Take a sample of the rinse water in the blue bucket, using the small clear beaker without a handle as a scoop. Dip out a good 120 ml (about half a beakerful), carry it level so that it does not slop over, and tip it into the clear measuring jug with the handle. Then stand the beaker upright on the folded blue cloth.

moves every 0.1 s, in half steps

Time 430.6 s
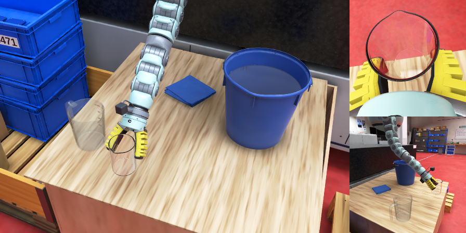C540 R471678422474564428406500534061e496622492

R499470502e500456489
R500484500
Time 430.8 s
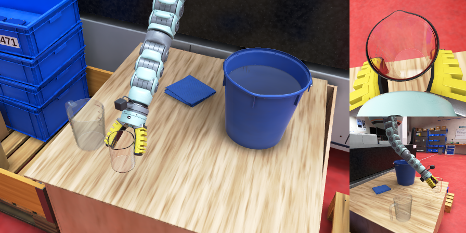C540 R471675421474564428406500534061e495618491

hold
hold
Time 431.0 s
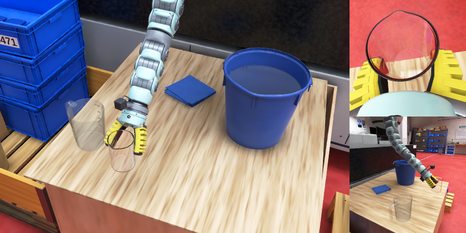C540 R471676422474564428406500534061e495617490

hold
R501498498
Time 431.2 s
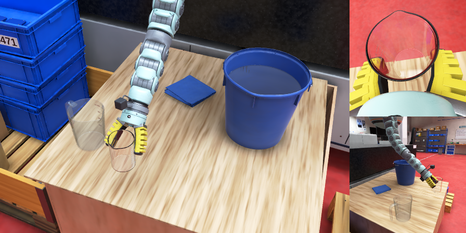C540 R471676422474564428406500534061e495617490

hold
R500496500
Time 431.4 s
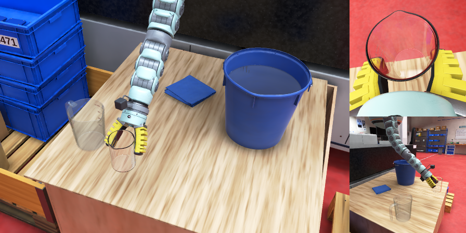C540 R471675421474564428406500534061e496617490

R502484501
R506468501
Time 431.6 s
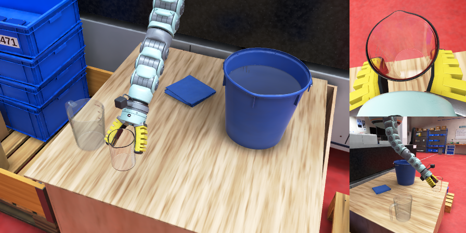C540 R471674422474565428406500534061e496617491

R517448501
R528436501
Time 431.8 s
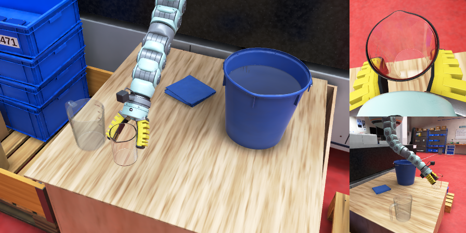C540 R473668422474565428406500534061e497616494

R545428502
R558422503
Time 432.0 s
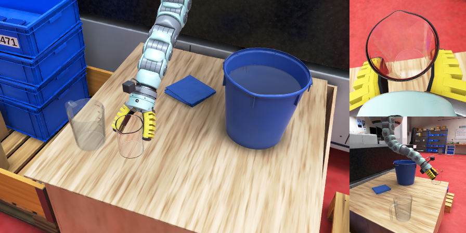C540 R479661423474565428406500534061e501615498

R570420504500498500500
R576420504502498501500e565474517
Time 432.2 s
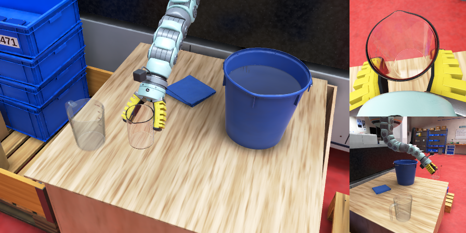C540 R486653424475565428406501533061e508613500

R583424505506498501500
R587426505510498498500
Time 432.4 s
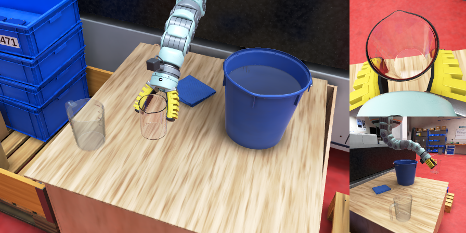C540 R494645424476567430406500533061e515610502

R590430508515498496500
R592432509519498495500
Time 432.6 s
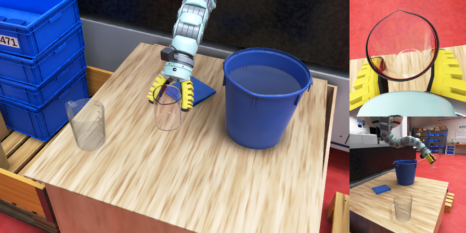C540 R503638426478571434405500532061e522606501

R594438514522496494500
R598444520525496493500
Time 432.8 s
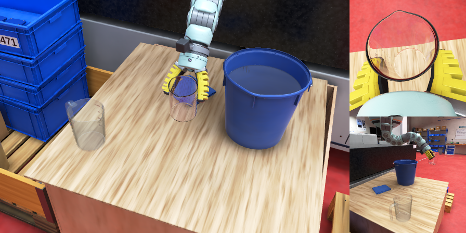C540 R510633427479575438405500531061e528601500

R598450529525498493500
R602456537525498493500
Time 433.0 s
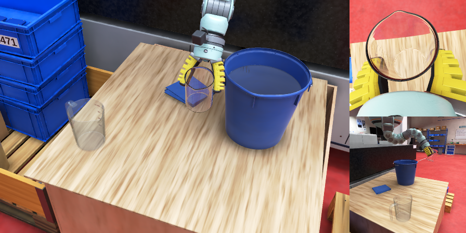C540 R523627431482582446405499530061e533597499

R600466547525496493500
R597478557527496494500e564454514
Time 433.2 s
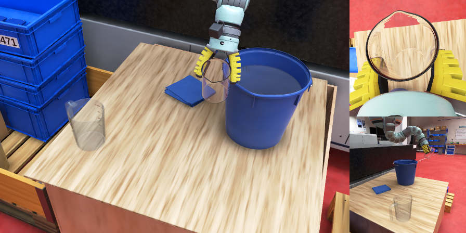C540 R532624436485587452404499528061e538594499

R593490566527498494500e568448529
R590500574527496494500e563444540
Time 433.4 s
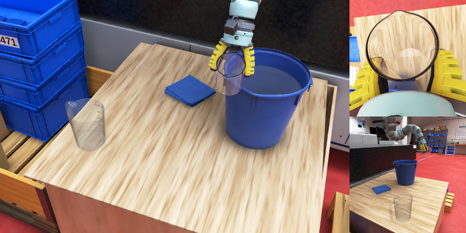C540 R540623441487590459404499528061e545588502

R581512580525496493500e544458545
R575520584525496493500e525476543
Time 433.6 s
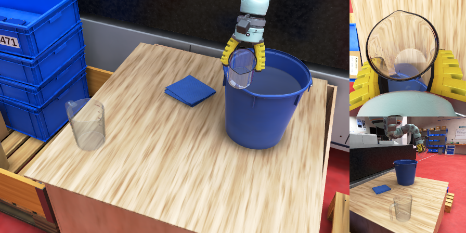C540 R550625451491594469404499526061e550584507

R569530588527496494500e513492540
R564536590527496494500e508498538
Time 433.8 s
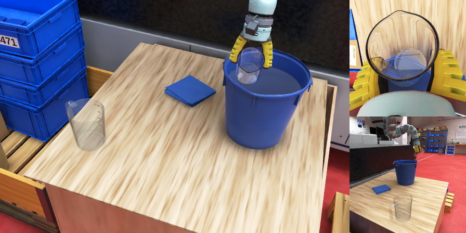C540 R557628460493597477403499525061e551583511

R559542591527496494500e501508533
R555544589527496494500e498510530
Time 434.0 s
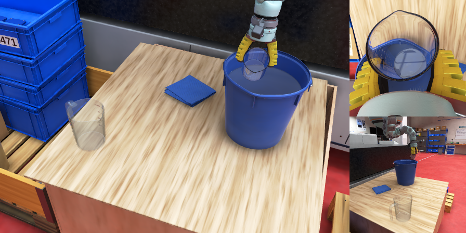C540 R562633469495599486403498523061e552584515

R555548589527496494500e499514523
R554550586527498494500e499518517
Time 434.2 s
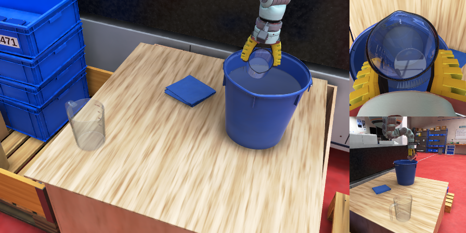C540 R568638478496600495402498522061e551585517

R553558584525498493500
R548566575523500492500
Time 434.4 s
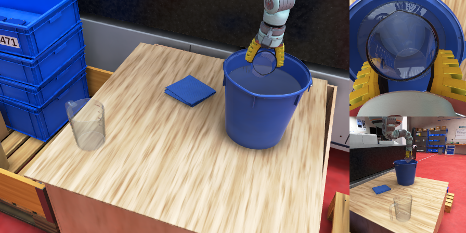C540 R573644486498600503402497521061e551587519

R537574557520500493500
R522578535515500496500
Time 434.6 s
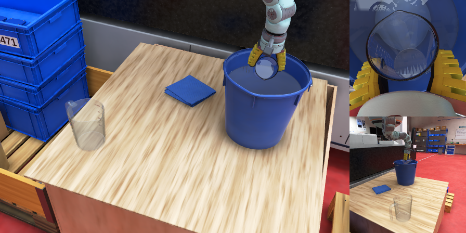C540 R576652492499600510402497521061e551590518

R510574513511500496500
R505566504
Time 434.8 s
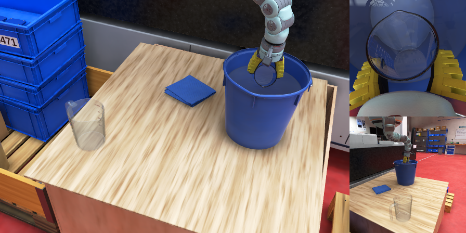C540 R577660493500599513402497521061e551593515

R501556498
R499548497502500496500
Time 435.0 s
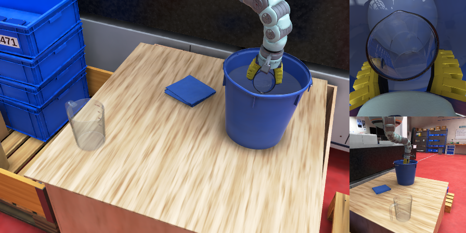C540 R577666494500599513402497521061e550597513

R499542497
R500536496
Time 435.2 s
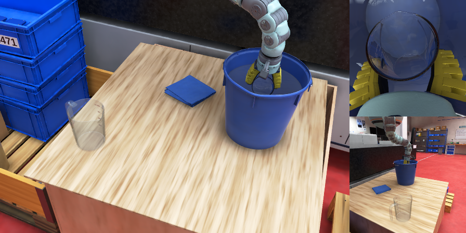C540 R577670493501599514402498521061e549599511

R499526497
hold
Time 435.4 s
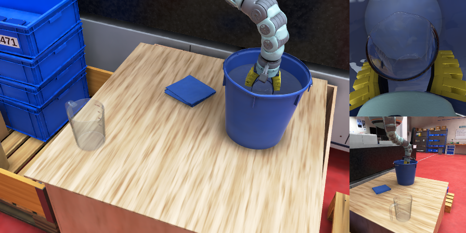C540 R577672493501599514402498521061e549600509

hold
hold
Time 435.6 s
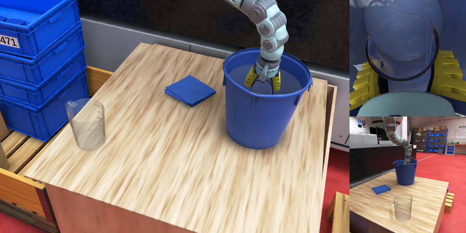C540 R577672493501599514402498521061e549600509

hold
hold
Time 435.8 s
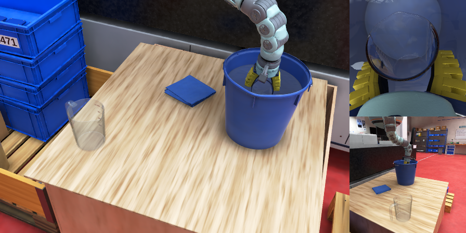C540 R577672493501599514402498521061e549600509

hold
hold
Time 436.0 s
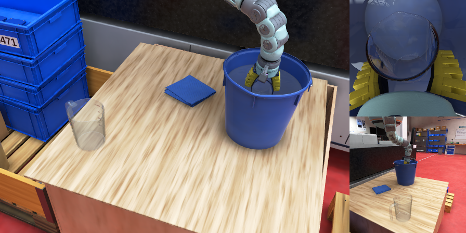C540 R577672493501599514402498521061e549600509

R500498500
R500486500
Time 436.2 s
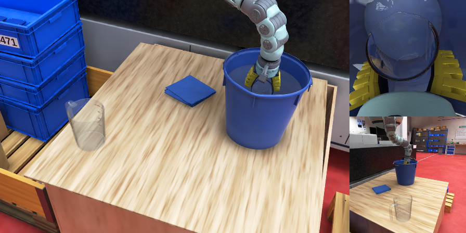C540 R577672493501599514402498521061e549600509

R500474500500502500500
R502464501
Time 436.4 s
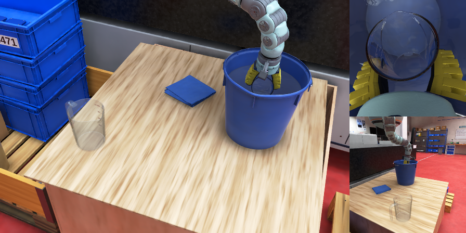C540 R577669493502599514402498522061e549599511

R503458499497502501500
R503450499489504504500
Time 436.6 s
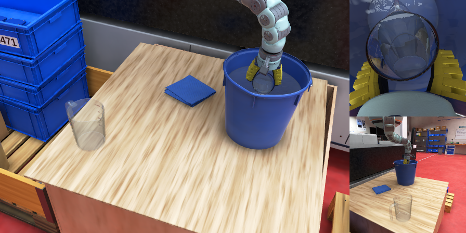C540 R577664493502599513403499522061e550597513

R502442501480506507500
R501444503468508508500e501476559
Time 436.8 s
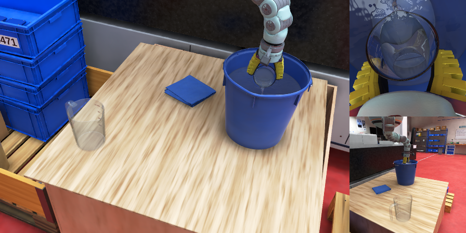C540 R577658493500600505403498525061e550594517

R503448503463508510500
R504452502460510511500
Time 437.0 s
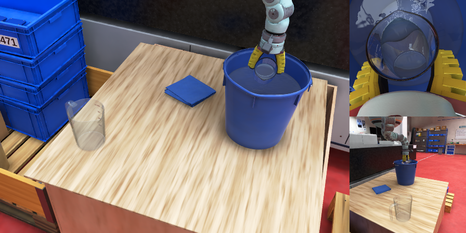C540 R577653494496600492404498528061e550592524

R502452501460512513500
R497454497460512513500
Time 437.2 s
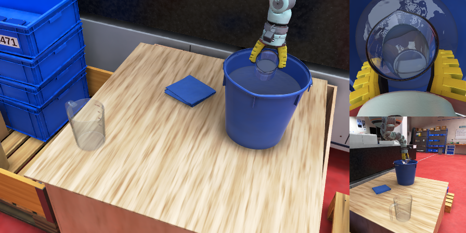C540 R578648494491597479405498533061e550590529

R491458492461514514500
R484464487464514513500
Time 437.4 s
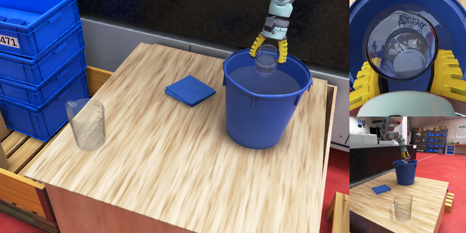C540 R576644493485593467407498537061e550590532

R479468482463516515500e500500520
R474474480465516515500e503502512
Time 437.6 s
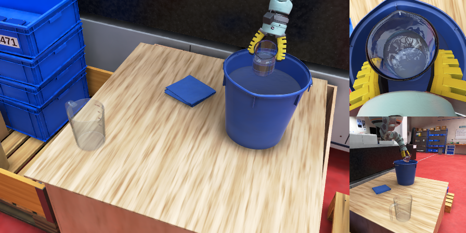C540 R574641491478587456410499543061e550590534

R470478478465516515500e503504508
R467482475467516516500e504508502
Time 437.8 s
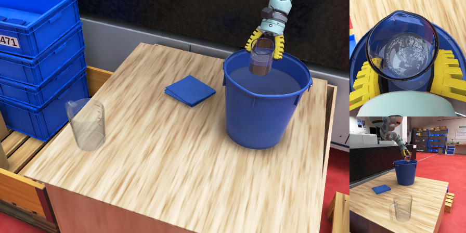C540 R571639489471580448412499548061e550590535

R463486473468518519500e506510496
R456486466471522518500e507506488
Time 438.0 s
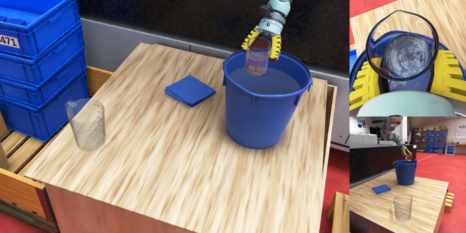C540 R567638486462572442415499553061e551591535

R442486458476526516500
R427486447487532510500
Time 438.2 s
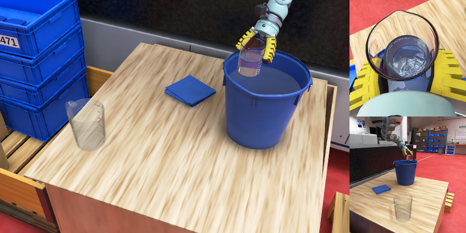C540 R561637482453565440421500561061e551592533

R415488440494538504500
R404494444499540502500e493502466
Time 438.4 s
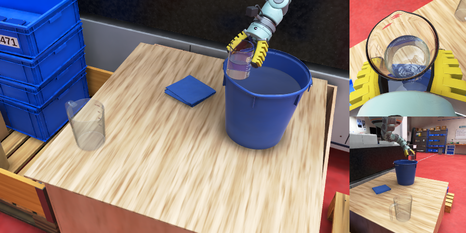C540 R554636477447565445428500569061e550593530

R399502452499540502500e489504465
R394508463501540503500
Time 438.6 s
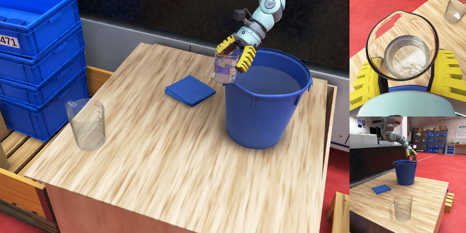C540 R541637471438564455441500581061e549593527

R394508468500540500500
R394516474500540500500
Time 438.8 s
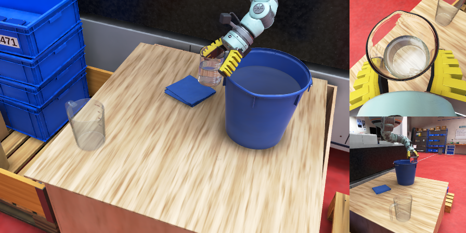C540 R530638468432564464453500588061e547595523

R392518478500540500500
R393520480500540500500
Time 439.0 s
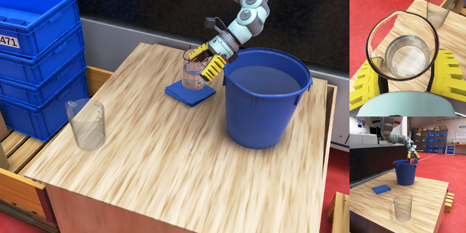C540 R519640466428564474466500594061e544598518

R392522482500540500500
R393524485500540500500
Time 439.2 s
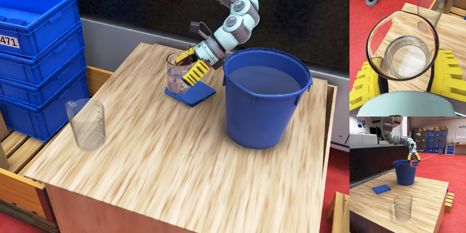C540 R508642464425564485480500598061e541600513

R393524487500540500500
R394524489500540500500
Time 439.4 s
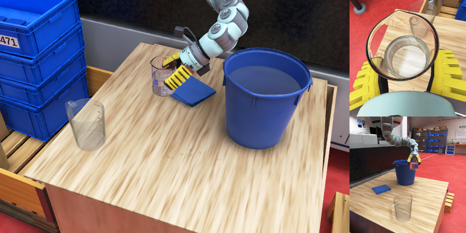C540 R497645463423564496494500600061e537603507

R393526491500538500500
R393526491501536498500
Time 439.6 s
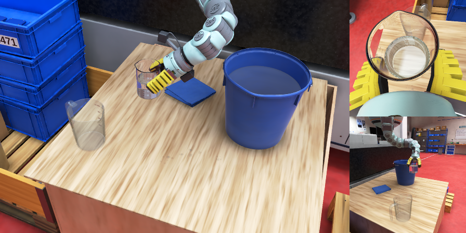C540 R486648462423563506507499600061e532606501

R393526491499534497500
R392526493492530488500
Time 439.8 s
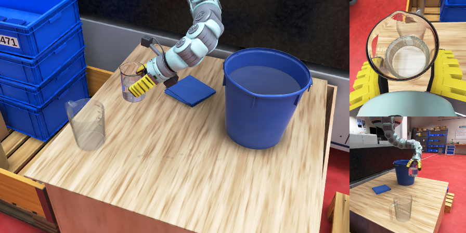C540 R475650461425564515519500598061e525608494

R395526496486524481500
R402522499483516478500
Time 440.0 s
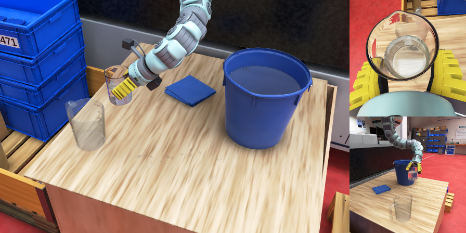C540 R464653461431570517527503596061e518609490

R416518499485508480500
R435514500489504485500
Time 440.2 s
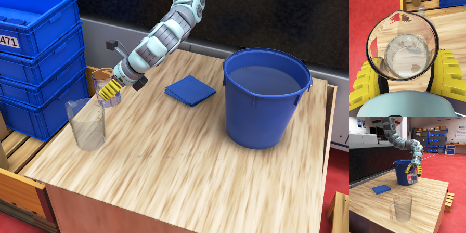C540 R458654461435575516530506595061e511609489

R454512500493500491500
R477508499
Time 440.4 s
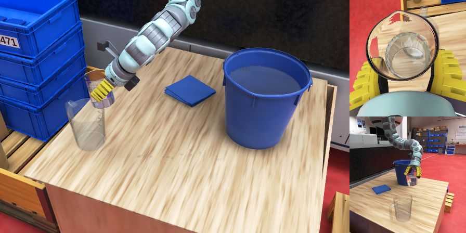C540 R452656461438577514531507595061e507609488

hold
R501498498500500500500
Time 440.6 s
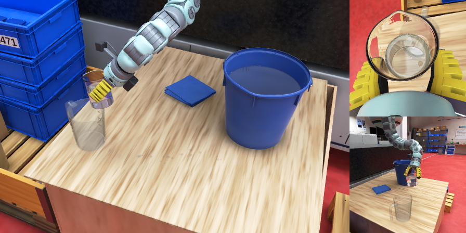C540 R452656461439578514530507595061e506609488

R501498498
hold
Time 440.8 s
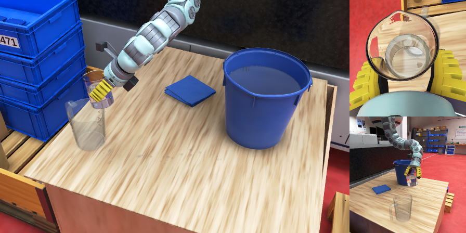C540 R452656461439578514530507595061e506609488

hold
hold
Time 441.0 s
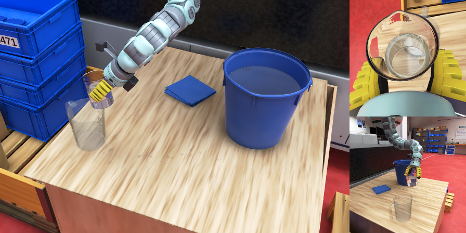C540 R452656461439578514530507595061e506609488

R500502500
R500514500e505516498
